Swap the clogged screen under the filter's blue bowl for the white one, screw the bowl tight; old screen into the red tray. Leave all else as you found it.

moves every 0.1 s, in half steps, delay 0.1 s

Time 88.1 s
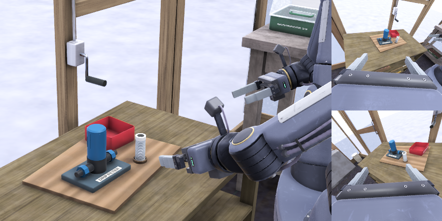C525 R559650603409533477485525596110e614557591 L517634489459543580587491549110e600558435

hold
B501497495
B503488483
R501500502 B506476466
B509465450
B511456437
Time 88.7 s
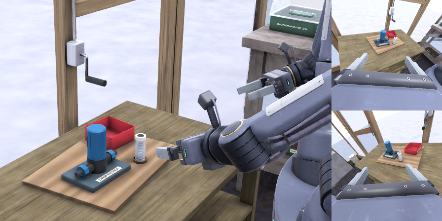C525 R566650616407533485493525597110e620557599 L515634506466543584591490541110e593558445

L502498503 B512451430
B512450429
B511451430
B510456436
B509464448
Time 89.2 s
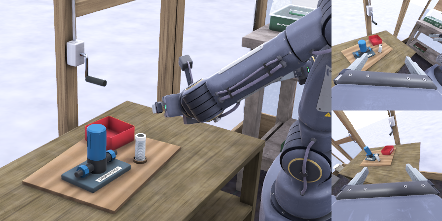C525 R592650652406533508517525595110e641557621 L516634557488543589598490518110e577558478

B506476464
B503487480
hold
hold
hold
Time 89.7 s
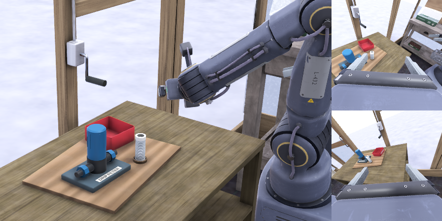C525 R601650659407533514523525594110e648557626 L518633570494543590599491511110e574558488

hold
hold
hold
hold
R479500490501496497460 L489506505493500500466
R452502481503492493460 L474514512486500500500
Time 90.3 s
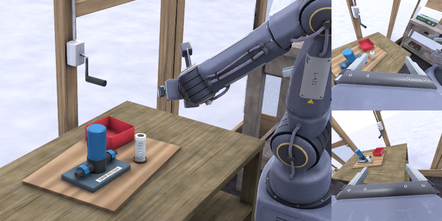C525 R601650659407534514523525594110e647557626 L518634570494544590599491511110e573558488

R425502470506488491460 L457524518478502500500
R411502463508486490500 L448530522473502499500
R402502459508484487500 L444532524468502499500
R397502460507484486460 L443532526467500500500
R400502460508484487500 L443530526467500500500
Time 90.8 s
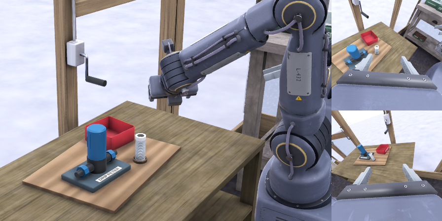C525 R580651651409542505514518597077e648555619 L506641576496563578599492512076e560558496

R399504459507484488500 L443532526467500500500
R399504459507484488500 L442532524467502500500
R396502458508484487500 L440532525466502499500
R393502457508482487500 L440532525466500499500
R393502457507482486500 L442532524467500500500
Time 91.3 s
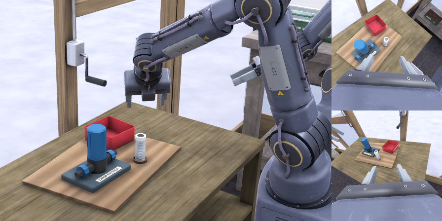C525 R551652639415553495500510600058e646559633 L489650583498585553599495512076e545560512

R399502459507484486500 L442530524467502500500
R399500456507484488500 L440528522466502499500
R399502456507484488500 L440528522467500500500
R401504457508484487500 L443528523467500500500
R402502459508484487500 L445528522467502500500
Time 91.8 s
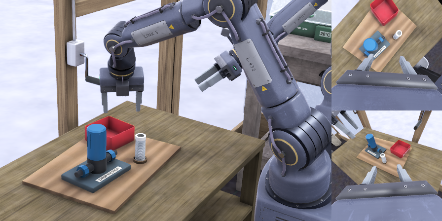C525 R527653629423562487487505599058e627564646 L475657589499596528599497513076e534569535

R403502461507484488500 L444528520468502499500
R404502462507484488500 L449530521471502500500
R408502462507484488500e412544522 L458536516477500501500
R425500470506488491500 L471538510484500501500
R445498474506490494500 L483536504491500501500
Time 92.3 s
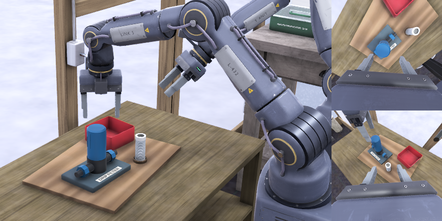C525 R502655620433571481473501596058e605574651 L462666594500600503599500512076e525585553

R472498487 L494522502496500501500
hold
R502498499
hold
hold
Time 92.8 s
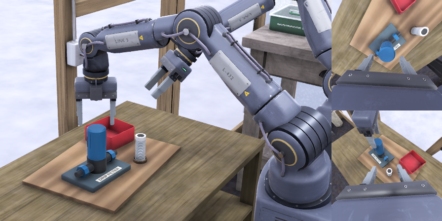C525 R496654617435573480470500596058e601575651 L460670594500600500599500512076e524587555

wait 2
L503496498
R503496498
hold
R502498499
hold
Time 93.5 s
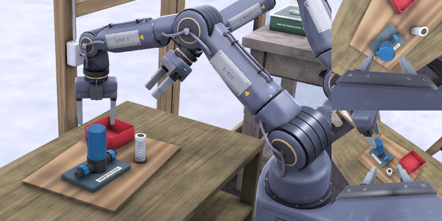C525 R496654617435573480471500596058e601575651 L460670594500600500599500512076e524587554

L503498501500526500500
L503498501500568500500
L502498499500600500500
L501498497500614500500
L501498497500614500500
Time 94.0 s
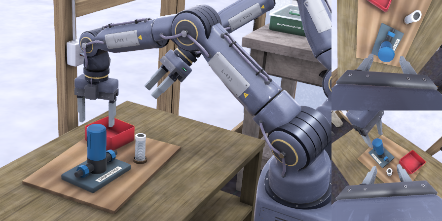C525 R496654617435573480471500596058e601575651 L460670594500600500588500453076e522587552

L502498499500616500500
L503500498500614500500
L503498498500614500500
L502498499500616500500
L502498499500614500500
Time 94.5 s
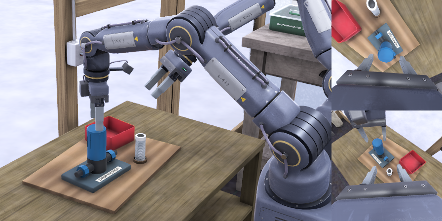C525 R496654617435573480471500596058e601575651 L460669594500600500496500400076e519588547

L502500499500612500500
L502500499499616498500
L502500499499616498500
L502498499500616500500
L502498499500614500500
